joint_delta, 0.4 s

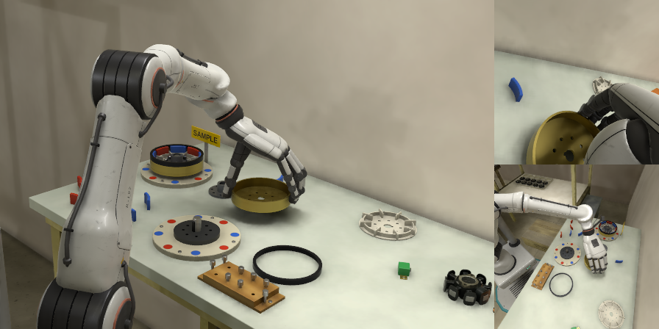R joints -50 23 87 -60 74 67, 563 415 906, 0 0 -100, 94 -35 0, 134, tips 22 -13 176, 30 143 177, 5 143 178, -18 135 173, -40 136 152. Torso joints 371. Base. Camera -106 -846 1544, 41 83 -37, 90 -43 4

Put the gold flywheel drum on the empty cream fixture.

R509397595564381379485t501554504i499468503m500482500r500495501l500500500
